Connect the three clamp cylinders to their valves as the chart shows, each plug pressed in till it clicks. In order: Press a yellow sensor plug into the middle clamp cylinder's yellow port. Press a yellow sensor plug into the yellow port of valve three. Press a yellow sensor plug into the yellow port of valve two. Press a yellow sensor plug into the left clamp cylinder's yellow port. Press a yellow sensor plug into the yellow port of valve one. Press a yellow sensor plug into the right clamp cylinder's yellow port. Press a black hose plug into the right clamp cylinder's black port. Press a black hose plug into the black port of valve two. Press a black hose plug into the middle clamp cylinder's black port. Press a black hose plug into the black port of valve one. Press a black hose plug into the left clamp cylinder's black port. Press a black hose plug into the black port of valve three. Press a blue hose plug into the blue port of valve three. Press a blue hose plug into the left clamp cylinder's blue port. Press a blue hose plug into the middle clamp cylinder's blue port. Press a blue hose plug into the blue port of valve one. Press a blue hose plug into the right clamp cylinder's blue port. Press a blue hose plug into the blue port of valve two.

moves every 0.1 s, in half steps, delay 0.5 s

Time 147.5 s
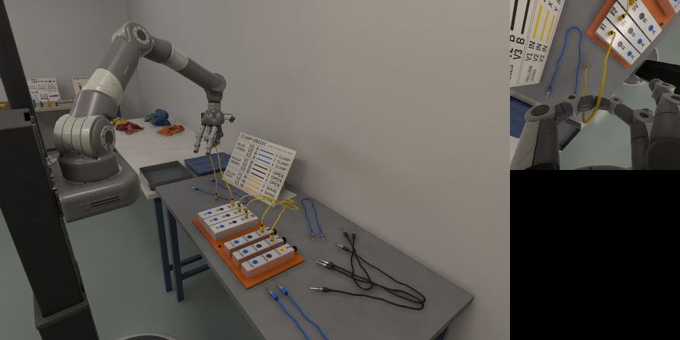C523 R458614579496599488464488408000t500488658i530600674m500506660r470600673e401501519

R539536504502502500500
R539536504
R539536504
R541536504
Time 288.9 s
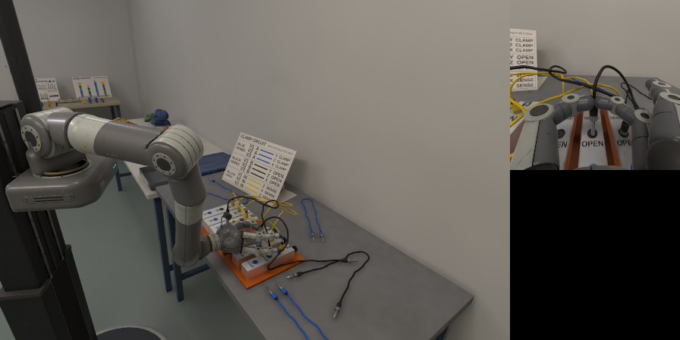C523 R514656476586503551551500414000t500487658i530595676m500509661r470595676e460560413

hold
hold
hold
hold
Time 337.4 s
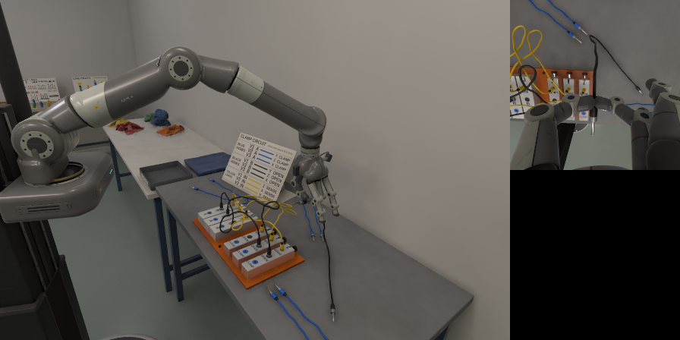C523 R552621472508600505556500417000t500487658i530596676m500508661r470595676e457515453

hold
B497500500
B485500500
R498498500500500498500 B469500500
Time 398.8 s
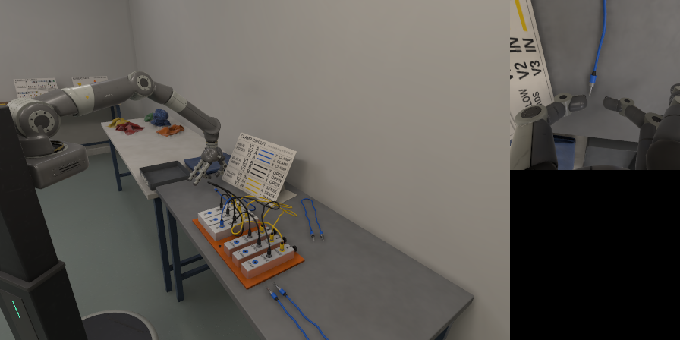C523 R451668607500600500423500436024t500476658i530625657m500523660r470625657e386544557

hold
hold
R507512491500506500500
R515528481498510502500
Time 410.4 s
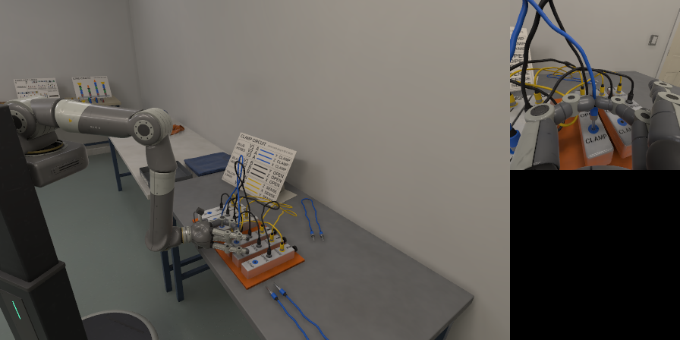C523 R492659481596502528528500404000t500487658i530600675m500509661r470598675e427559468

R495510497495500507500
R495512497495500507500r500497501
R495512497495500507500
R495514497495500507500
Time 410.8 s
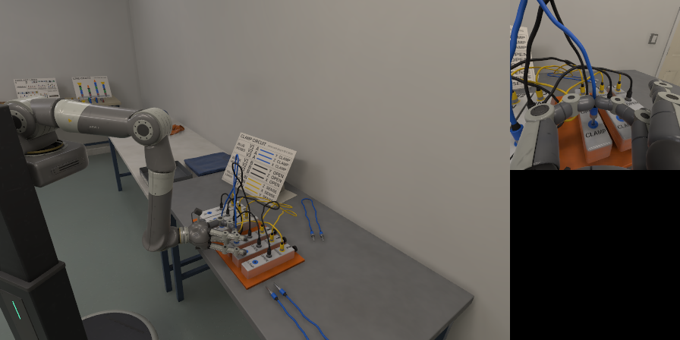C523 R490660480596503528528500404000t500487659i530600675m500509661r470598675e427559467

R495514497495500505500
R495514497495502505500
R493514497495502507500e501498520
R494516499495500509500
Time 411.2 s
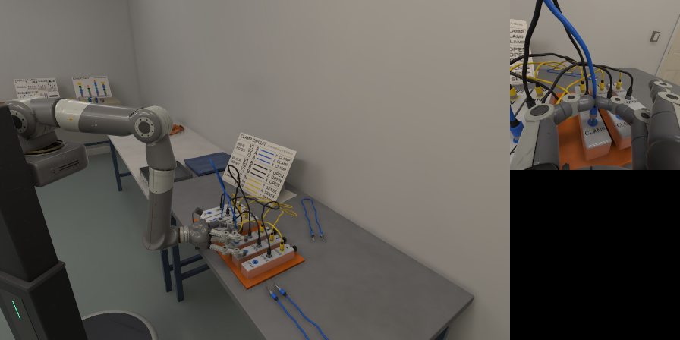C523 R490661480596507528528498404000t500487659i530600675m500509661r470598675e427558470

R494518499495500509500
R493520497495502507500
R493518497495502507500
R493516497495502507500
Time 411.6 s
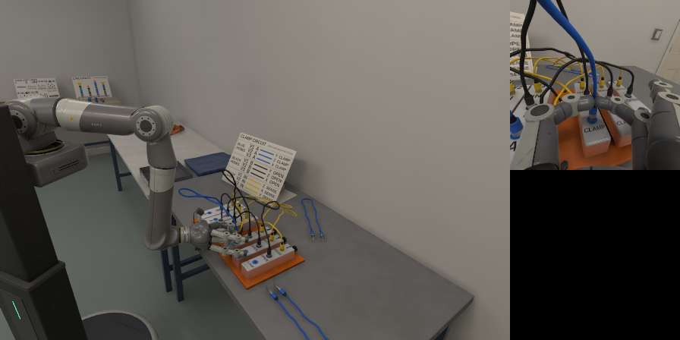C523 R490662480596510528528496404000t500487659i530600675m500509661r470595676e427558472

hold
hold
hold
hold
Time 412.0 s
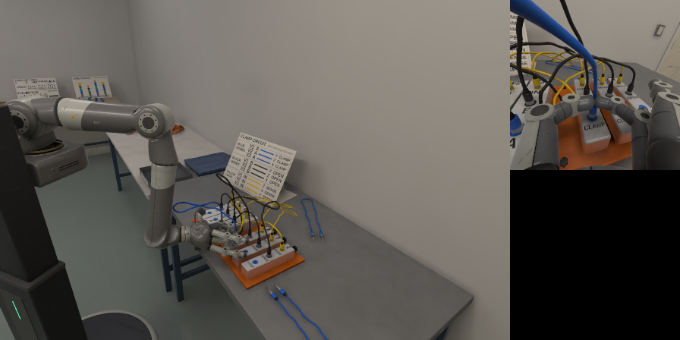C523 R490664480595514527528494404000t500487659i530600675m500509661r470595676e428557475

hold
hold
hold
hold
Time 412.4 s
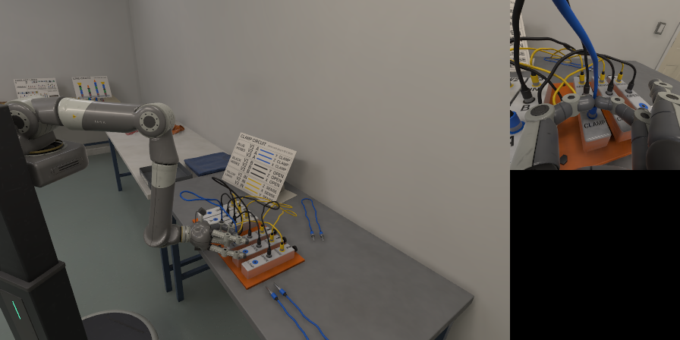C523 R490665481595516527528493404000t500487659i530600675m500509661r470595676e428556477

hold
R493510497498500502500
hold
hold
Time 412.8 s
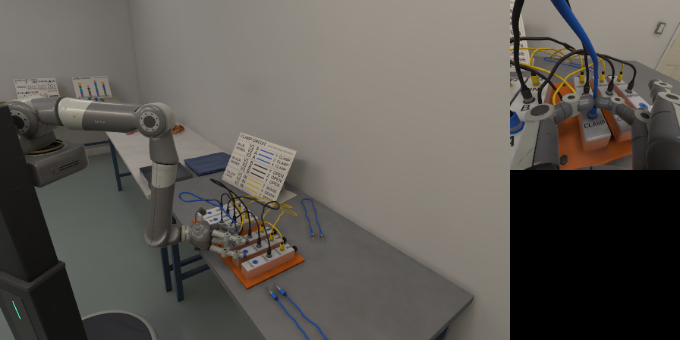C523 R490665481595516527528493404000t500487659i530600675m500509661r470595676e428556477

hold
R496500499500500502500i500500499m500474481r500501500
R497492496500500500500t500509493i500508495m500485488r500510495
R488490486502500500500t500496497i500519487m500503496r500520489
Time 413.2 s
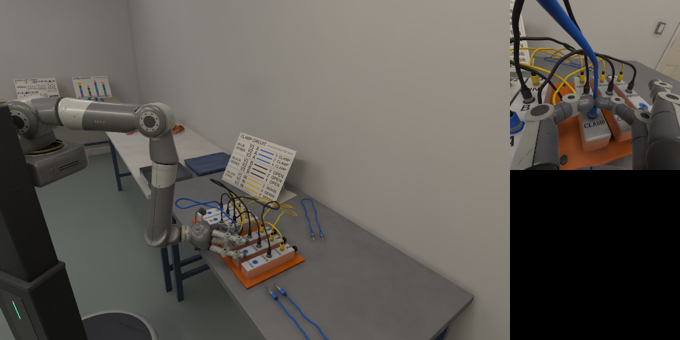C523 R490665481595516527528492404000t500487659i530600675m500509661r470595676e428556477

R477490471504502501500t500489499i500521486m500513499r500522486
R473490456504502501500t500488499i500516489m500516500r500519487
R482492450504502501500t500491500i500510492m500513502r500513490e499496468
R496492450506504501500t500496500i500504496m500505501e498498472
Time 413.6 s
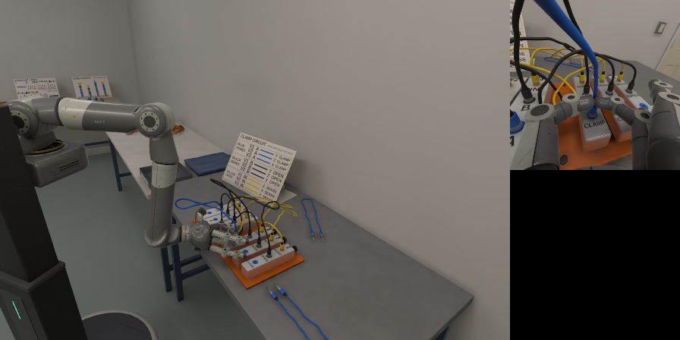C523 R490665481595516527528493404000t500487659i530600674m500509661r470596676e428556477

R502492451506506499500m500501500e498498472
R506492450504506499500
R510494450502506500500
R512494451502506500500
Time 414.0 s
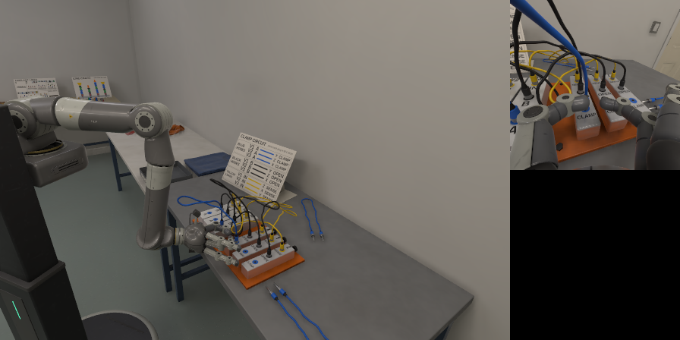C523 R486663473595516526527496404019t500477658i530622659m500520660r470620661e427555471

R512494451502506500500
R511494458500504500500
R509496468500504500500
R505498483
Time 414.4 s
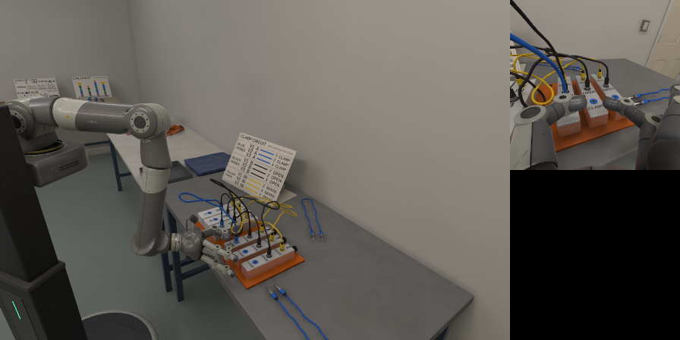C523 R487661461596515522523499403024t500475658i530624657m500523660r470624658e427554464

hold
hold
hold
hold
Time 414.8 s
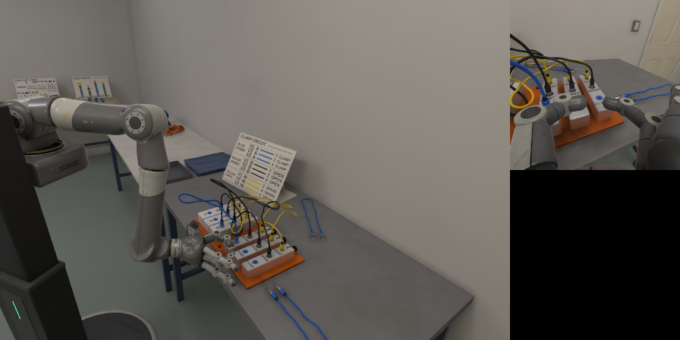C523 R489660453597514519520500402024t500475658i530625657m500523660r470624658e426554461

hold
R500504502
hold
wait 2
B501500499
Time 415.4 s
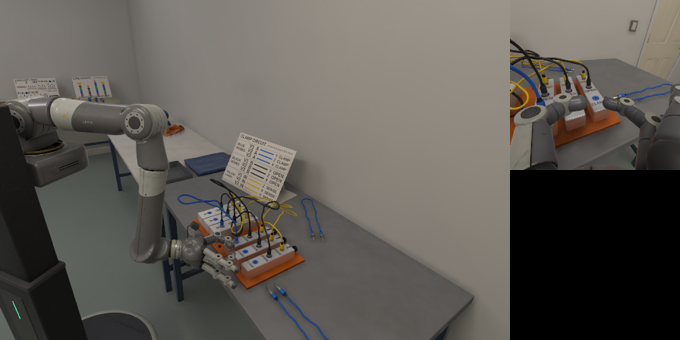C523 R490660451597515518519500402024t500475658i530625657m500523660r470624658e426554460

B502500494
B505500484
B509500473
R500496498 B512500464
B514499456
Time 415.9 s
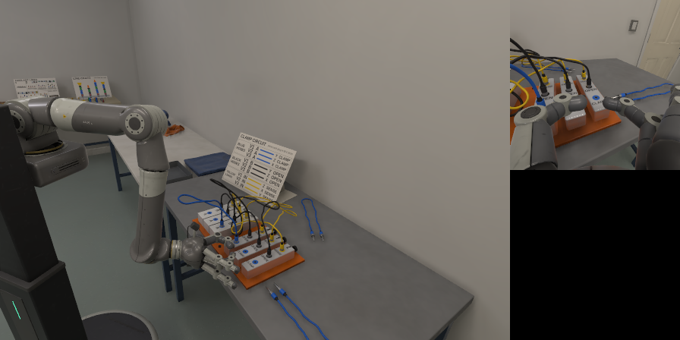C523 R490661451597515518519500402024t500475658i530625657m500523660r470624658e426554460

B517499447
R498500498 B519499440
B521499434
B523498429
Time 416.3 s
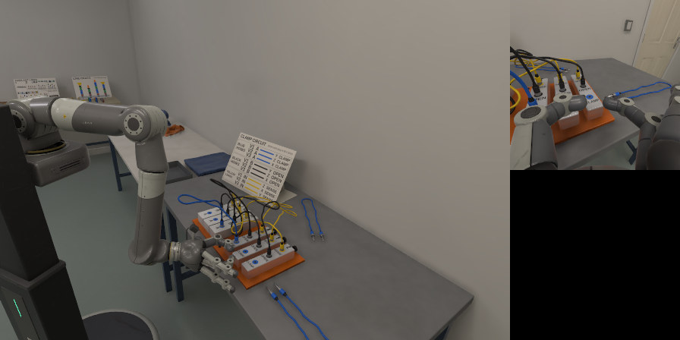C523 R490661444598515513513500401024t500475658i530625657m500523660r470624658e427554456

R500500498 B525498425
B526498424
B526498423
B526498421
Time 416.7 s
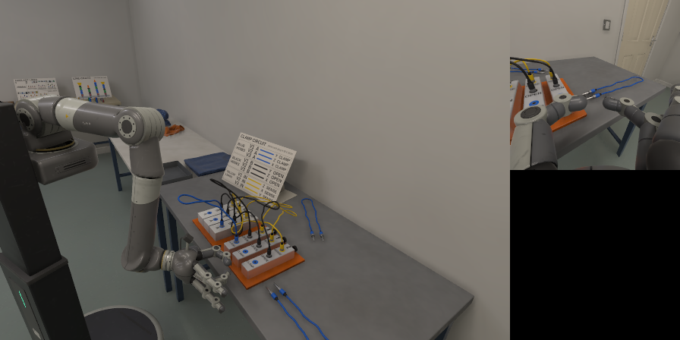C523 R488660427599515498498500400024t500475658i530625657m500523660r470624658e427554448

B525498423
B524498425
B523498429
B522498435
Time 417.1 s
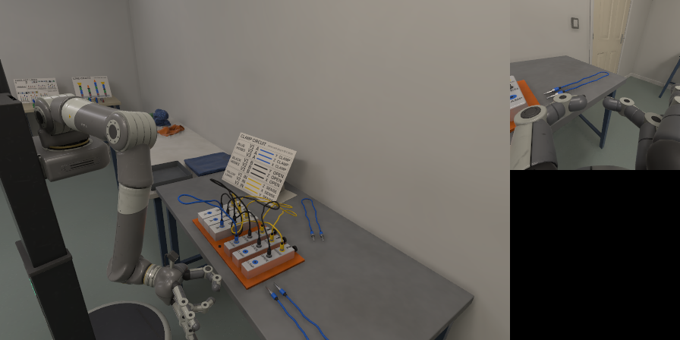C523 R480660400596514476476500403024t500475658i530625657m500523660r470624658e425554435

B520499441
B517499448
R500500502 B514499455
B511499463
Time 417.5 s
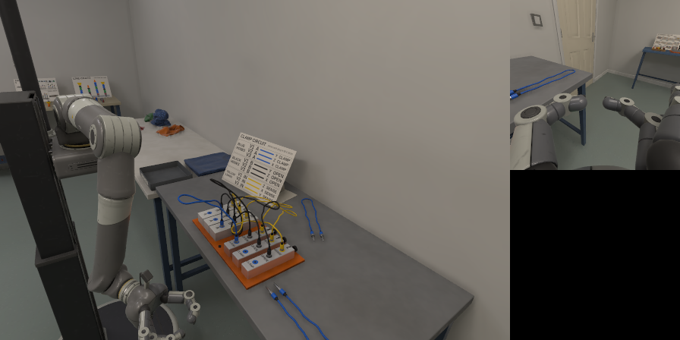C523 R463660373586515452451500413024t500475658i530625657m500523660r470624658e419554419

R502500502 B509499473
B506499483
R502504502 B502499493
Re507504503
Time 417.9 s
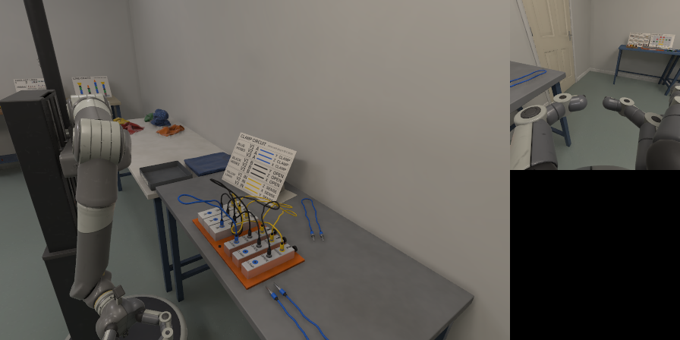C523 R449660357577515437437500423024t500475658i530625657m500523660r470624658e414554411

hold
hold
hold
hold
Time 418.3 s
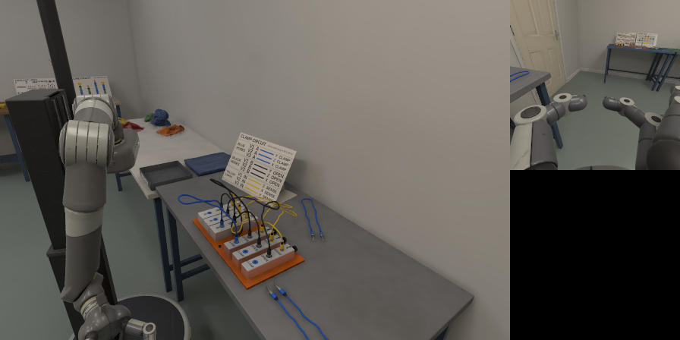C523 R443660352572515432431500427024t500475658i530625657m500523660r470624658e412554409

R514492514505502505500 B500500500
R533484529512502512500
R554476548517504518500
R569470562522508523500e594404578
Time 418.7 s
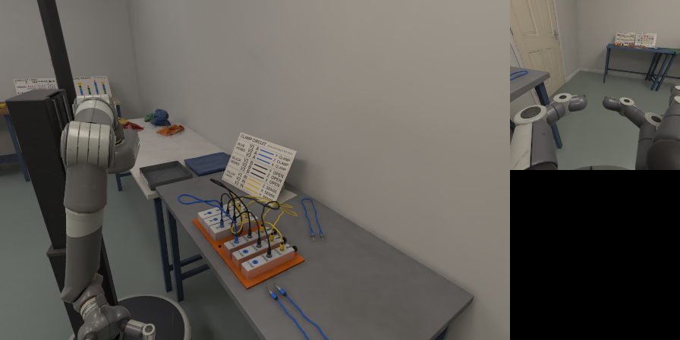C523 R442661352572515432431500427024t500475658i530625657m500523660r470624658e412554409

R581464574525510526500e600388605
R588462581527510528500e586380620
R586464581526508526500e564386621
R581464576526506524500e541398615
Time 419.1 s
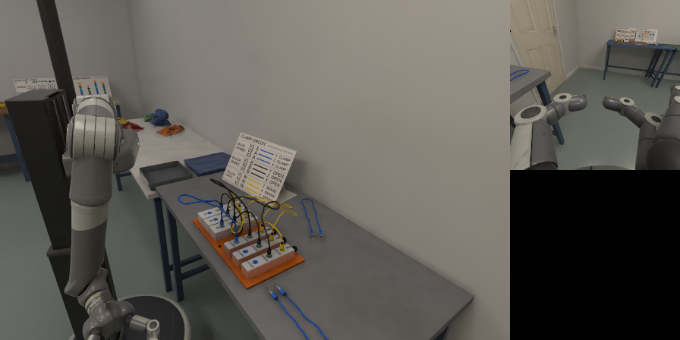C523 R446659355571520432431501428024t500475658i530625657m500523660r470624658e417549412

R579470574528506522500e523410606
R579476572528506522500
R577488573528504522500
R577496573530502522500
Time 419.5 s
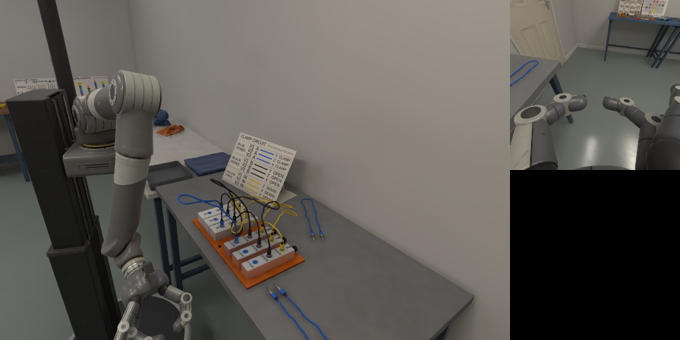C523 R465652373559547435426500433024t500475658i530625657m500523660r470624658e439520438

R573502573532500523500
R571508574530500525500
R571514574530502525500
R573518575530502525500
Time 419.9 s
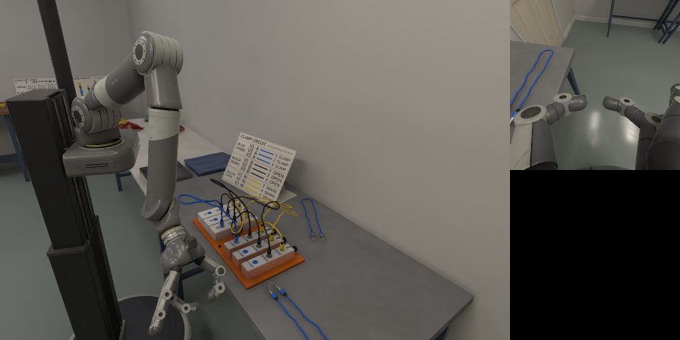C523 R479647387549565442423501436024t500475658i530625657m500523660r470624658e443507454

R575520575532502525500
R577522575530502525500e531544503
R574530571528502524500e536560498
R571538565526502522500
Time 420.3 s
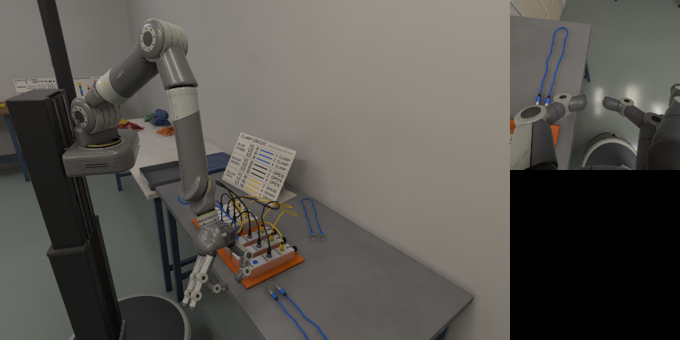C523 R495648403536584459422502438024t500475658i530625657m500523660r470624658e444501466

R561546551521500517500
R546548537516500514500
R533544527514502510500
R527536518509500505500
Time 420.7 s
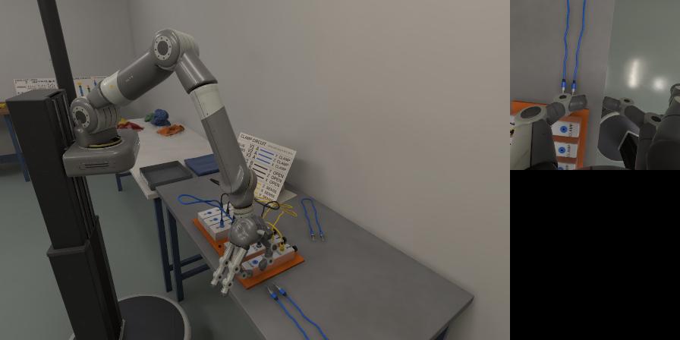C523 R513653422516597481420501440024t500475658i530625657m500523660r470624658e453511471

R520528511507500503500
R511518508
R507510505502500500500
hold
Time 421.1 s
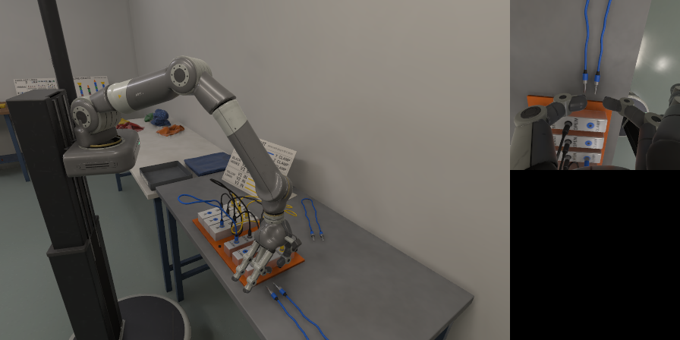C523 R524662432504600494420499441024t500475658i530625657m500523660r470624658e459524470

hold
hold
hold
hold
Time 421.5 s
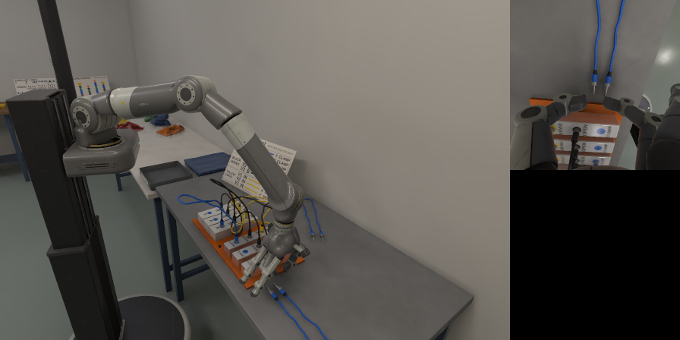C523 R529668435500600499419499441024t500475658i530625657m500523660r470624658e462535469

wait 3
R498498498
hold
R500498500
hold
hold
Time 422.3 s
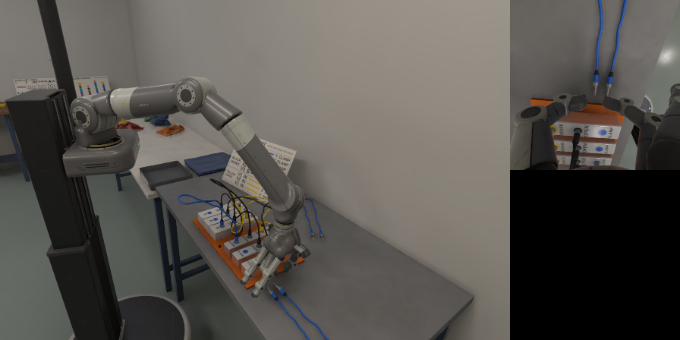C523 R529669436500600500419500441024t500475658i530625657m500523660r470624658e462535469

R515510495t500496500m500504500
R531520491t500488501m500512501
R541528489t500485508m500520514
R545530489500502500500t500477518m500524518
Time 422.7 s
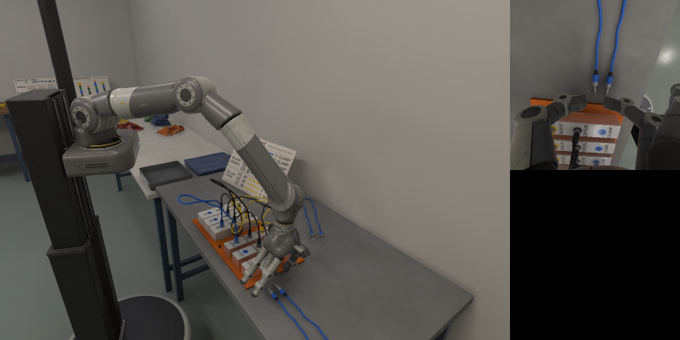C523 R529668435500600500419500441024t500475658i530625657m500523660r470624658e462535469

R537534490
R525538492t500487510
R514534496t500495503
R504524497
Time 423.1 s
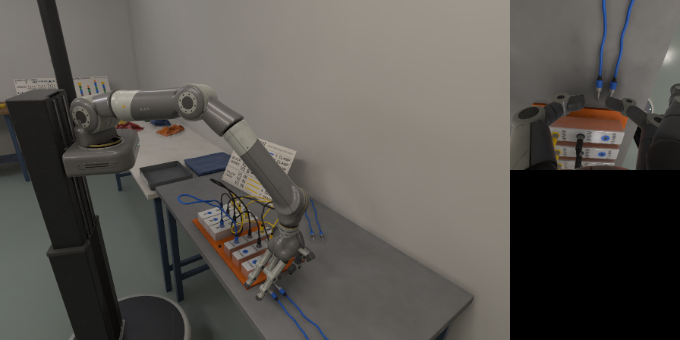C523 R534671434500600500419500441036t500470658i530625657m500529661r470624658e463540468

R491512495
R482504491t500500499
R477500485t500499500
R475498484
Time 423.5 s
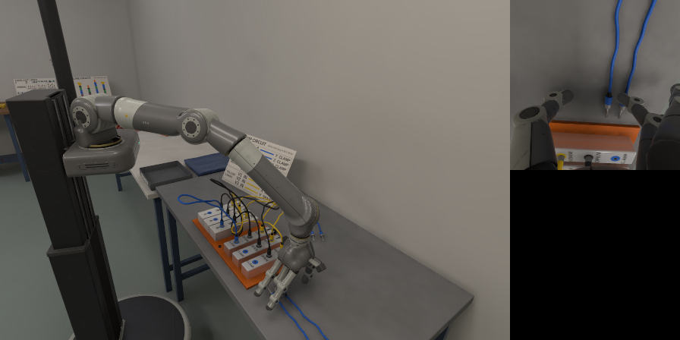C523 R541680432499600500419500442080t500447677i530625657m500551678r470624658e464560467

R477498485
R480498489
hold
R498500498
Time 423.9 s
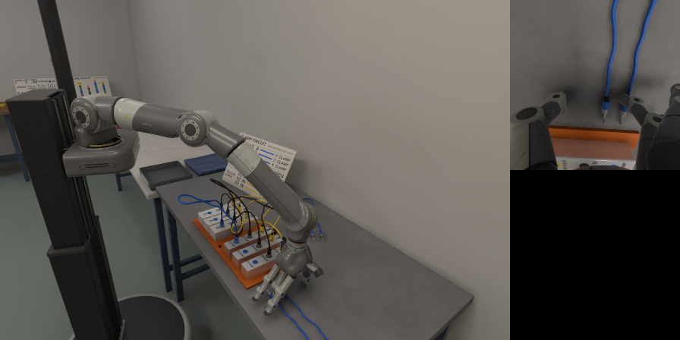C523 R538682430500600500419500442079t500448676i530625657m500550678r470624658e463558466

hold
hold
hold
Rt500508495m500492494
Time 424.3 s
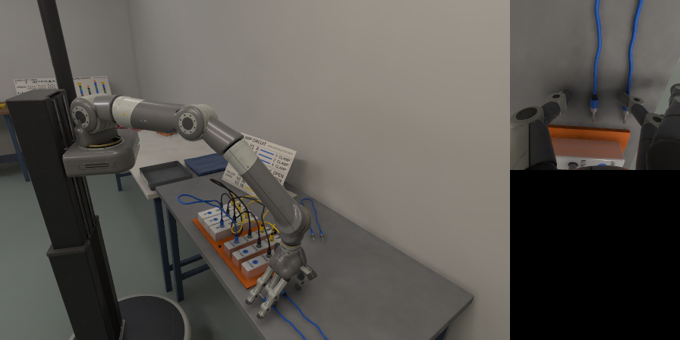C523 R534681428500600500419500441080t500447676i530625657m500550678r470624658e463554464

Rt500512489m500488488
Rt500512487m500487485
Rt500513486m500488487
Rt500510490m500489492
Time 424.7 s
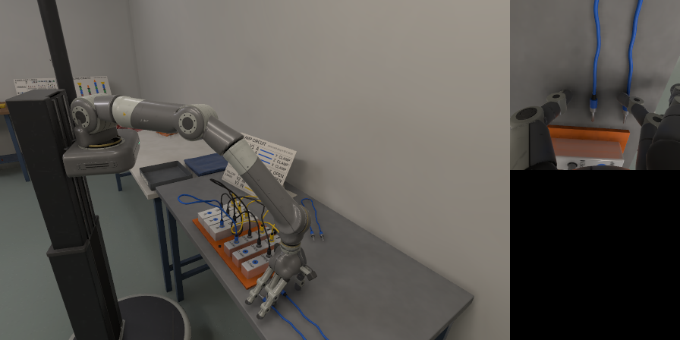C523 R534681428500600500419500442080t500447676i530625657m500550678r470624658e463554464

Rm500490497
Rm500494499
Rt500502500m500495500
Rt500503501m500496500
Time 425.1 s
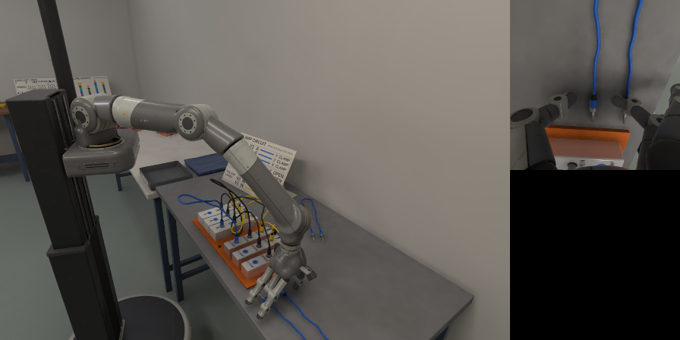C523 R534681428500600500419500442054t500459666i530625657m500537665r470624658e463554464

Rt500505502
Rt500504500i500500501m500499499
Rt500506499i500496504m500494497r500498501
Rt500501500i500500501m500499500r500501499
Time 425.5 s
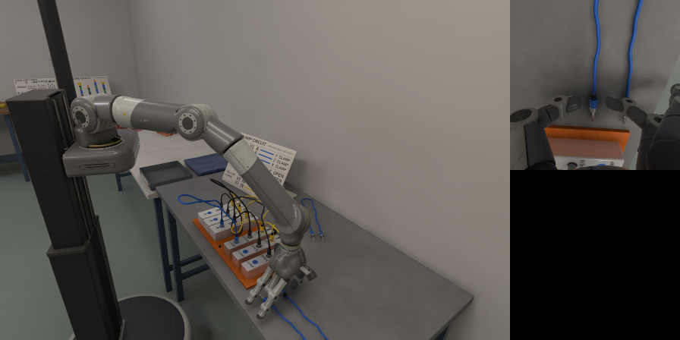C523 R534681428500600500419500442034t500469656i530625657m500526660r470624658e463554464

Rt500502499i500498502m500494498r500499500
Rt500501501i500502498m500502502r500504496
Rr500505496
R500502500r500505496
